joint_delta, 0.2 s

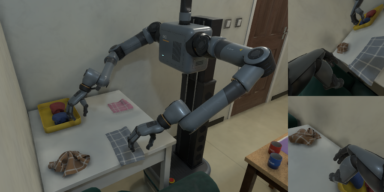R joints 53 36 -66 85 33 -58 66, 678 -51 882, -1 10 -99, 100 5 0, 42, tips 17 18 123, 26 76 125, 6 76 125, -15 76 121. L joints 20 95 -58 106 -52 0 134, 524 333 896, 24 -5 -97, -89 37 -24, 51, tips 17 -13 123, 27 -80 124, 6 -81 125, -16 -81 121. Torso joints 686. Base. Camera 861 925 1477, -46 -76 -46, -86 51 0

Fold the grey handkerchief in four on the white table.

R500500500500500500500501t500499500i500500500m500500500r500500500 L361460659485498531443499t500500500i500500500r500500500 B500500500
